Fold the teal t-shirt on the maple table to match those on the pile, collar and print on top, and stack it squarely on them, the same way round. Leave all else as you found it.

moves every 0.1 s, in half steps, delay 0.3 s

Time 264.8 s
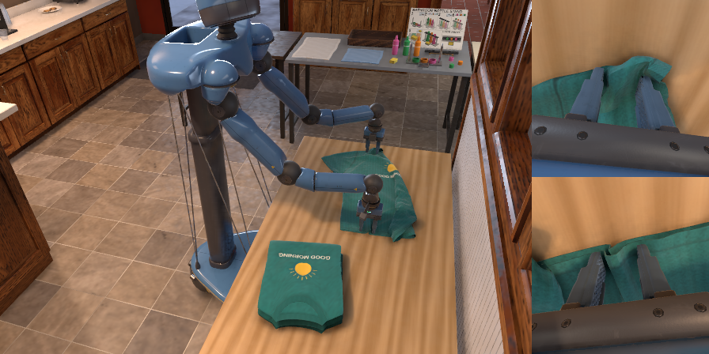C536 R586810580501600500405500531040e509748598 L620810725501600500592499461039e540750719

hold
hold
hold
R500504500500500503497 L497506500501500501495
R500504500500500503497
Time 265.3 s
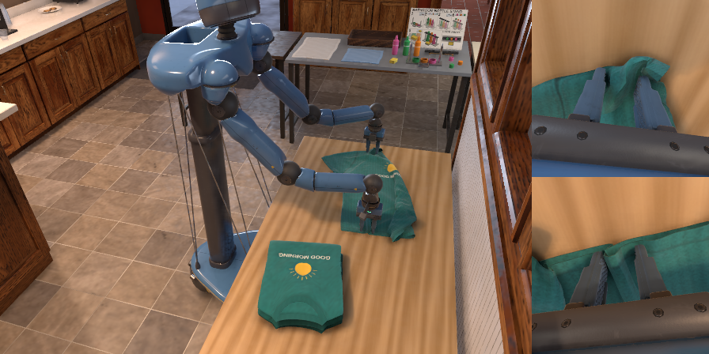C536 R586810580501600500405501531035e508748598 L620810725500600500592499461036e540750719

hold
hold
R500506500500500500495 L499506501500500503496
hold
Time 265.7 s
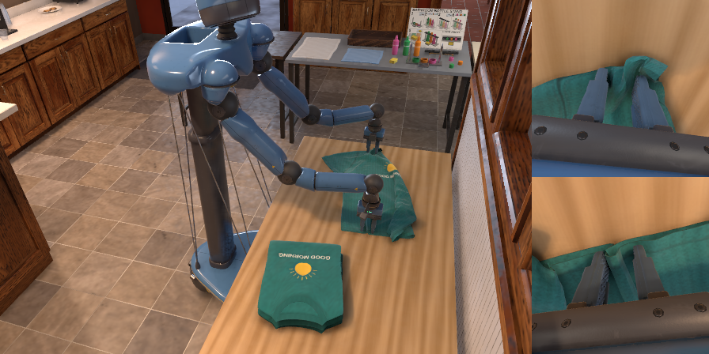C536 R586810580500600500405500531032e509748598 L620810725501600500592499461031e540750719

hold
hold
R497504500500500500496 L497506500500500500496
hold
hold
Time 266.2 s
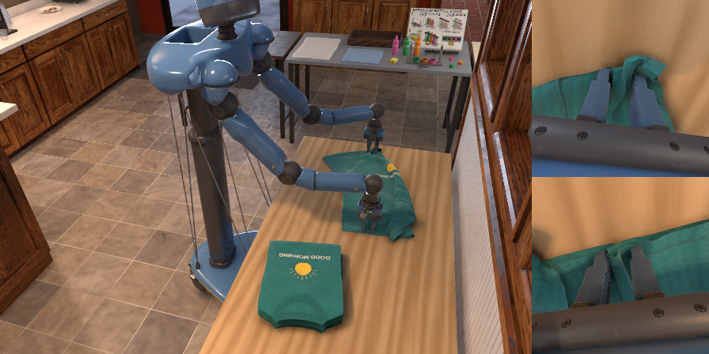C536 R586810580500600500405500531027e509748598 L620810725500600500592500461027e540750719

hold
R500506500501500501496 L499506501501500501496
hold
hold
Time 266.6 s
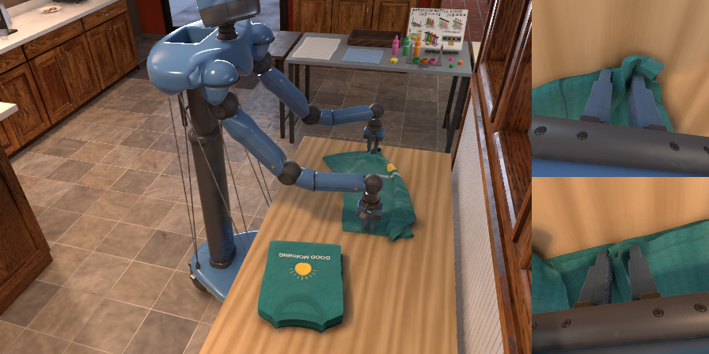C536 R586810580500600500405500531023e508748599 L620810725501600499592499461023e540750719

hold
R500504500500500500496 L497506500500500503495
hold
hold
hold
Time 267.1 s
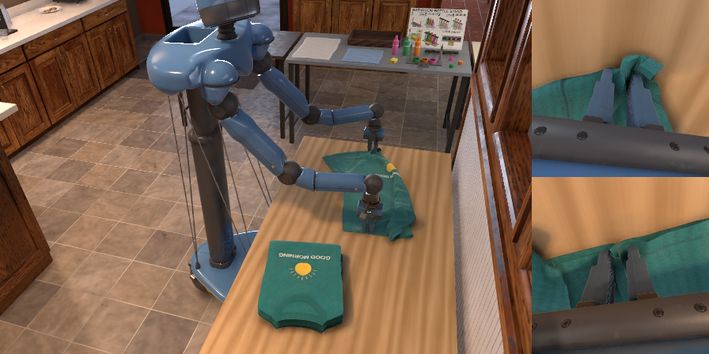C536 R586810580500600500405500531016e509748598 L620810725501600500592499461015e540750719

R497506500500500500492 L499506501501498501493
R497506500500500500492 L499506501501500501493
R500504500500502500495 L497506500501500501495
hold
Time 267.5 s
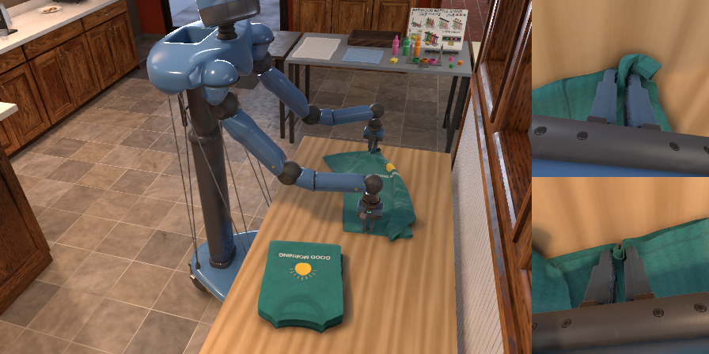C536 R586810580501600500405500531006e508748598 L620810725501600500592499461007e540750719

hold
hold
hold
hold
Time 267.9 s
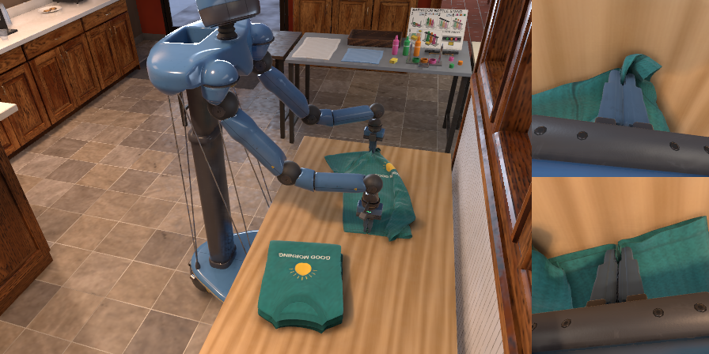C536 R586810580501600500405501531004e508748598 L620810725501600500592499461004e540750719

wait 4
R498496496 L499498499500500500500
R495486493499500499500 L500488497499498499500
R495476490 L501478496497498497500
R495470487498500496500 L500470497498498496500
R494466483498500493500 L500464494500498494500
